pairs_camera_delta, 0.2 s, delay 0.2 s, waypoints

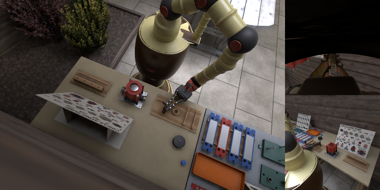R 146 75 964, -74 58 -33, 67 70 -27, 5. Base. Camera 1756, 8 -42 -91

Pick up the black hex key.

position x=+0 y=+0 z=+0 rotation rx=-0.1 ry=+0.1 rz=+0.0 grip=+12 | base forward=+0 left=+0 turn_left=+0.0
